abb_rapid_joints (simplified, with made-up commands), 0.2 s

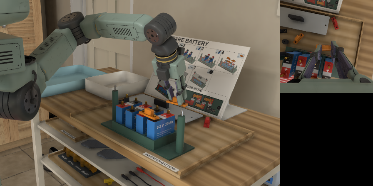R joints -33 113 74 117 89 96 -97, 673 -188 144, 44 7 -90, 19 -98 1, 27. Torso joints 605. Base. Camera -85 -820 471, 65 69 -31, 73 -68 2
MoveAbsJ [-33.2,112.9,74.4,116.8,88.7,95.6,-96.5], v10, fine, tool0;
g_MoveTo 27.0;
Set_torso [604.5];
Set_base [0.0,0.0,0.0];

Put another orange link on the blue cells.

MoveAbsJ [-40.6,112.5,66.8,123.3,84.5,96.6,-91.6], v300, fine, tool0;
g_MoveTo 15.1;
Set_base [-0.1,0.1,0.0];
